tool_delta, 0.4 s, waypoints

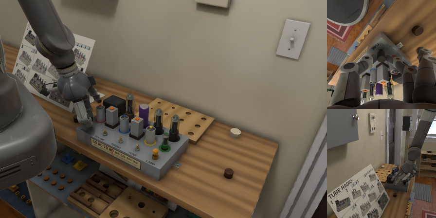R -214 521 762, 24 97 10, -18 -6 98, 22, tips 0 -24 176, 30 101 174, 0 21 178, -30 103 174. Base. Camera 610, 4 52 85, 100 -7 0

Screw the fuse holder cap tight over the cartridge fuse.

R501499499490502458507t500497499i500504498m500503499r500503498
